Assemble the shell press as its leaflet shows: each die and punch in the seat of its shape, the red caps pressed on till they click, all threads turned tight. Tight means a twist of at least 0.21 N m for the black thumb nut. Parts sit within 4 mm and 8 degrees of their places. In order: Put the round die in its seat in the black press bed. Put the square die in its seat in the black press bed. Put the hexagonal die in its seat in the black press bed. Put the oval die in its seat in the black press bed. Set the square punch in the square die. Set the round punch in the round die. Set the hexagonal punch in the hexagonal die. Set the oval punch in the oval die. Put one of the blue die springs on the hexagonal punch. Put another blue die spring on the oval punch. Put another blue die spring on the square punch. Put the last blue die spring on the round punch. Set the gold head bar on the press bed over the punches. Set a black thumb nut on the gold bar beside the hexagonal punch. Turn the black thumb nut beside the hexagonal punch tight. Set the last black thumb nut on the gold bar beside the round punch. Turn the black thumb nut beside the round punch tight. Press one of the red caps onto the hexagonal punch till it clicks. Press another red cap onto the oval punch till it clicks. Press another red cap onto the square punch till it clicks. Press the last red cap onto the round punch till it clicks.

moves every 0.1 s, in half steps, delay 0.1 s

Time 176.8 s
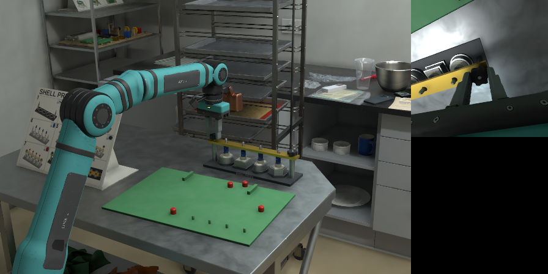C520 R503675724499600500436500577029

R500496498500628498500
R500496498500630500500
R500496498500630500500
R500496498500630500500
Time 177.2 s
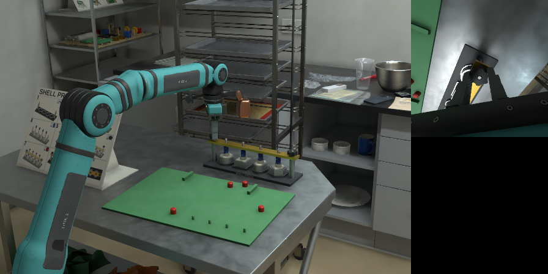C520 R503675724500600500509500600029

R500496498500630500500
R500496498500630500500
R500496498500630500500
R500496498500630500500
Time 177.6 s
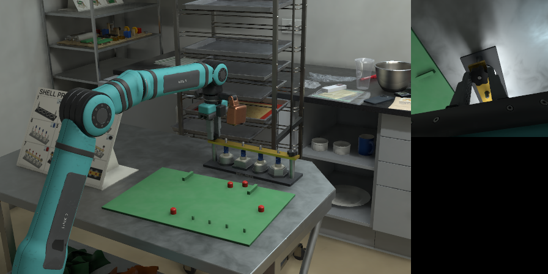C520 R503675724500600500570500572029

R500496498500630500500
R500496498500630500500
R500496498500630500500
R500496498500622500500
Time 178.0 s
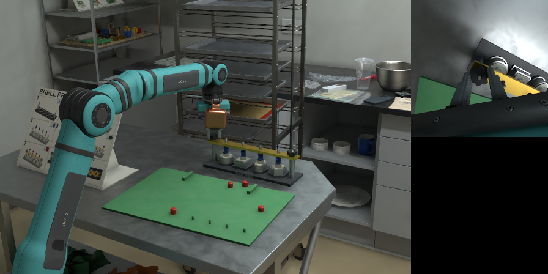C520 R503675724500600500600500501029

R500496498500586500500
hold
R500496498500514500500
hold
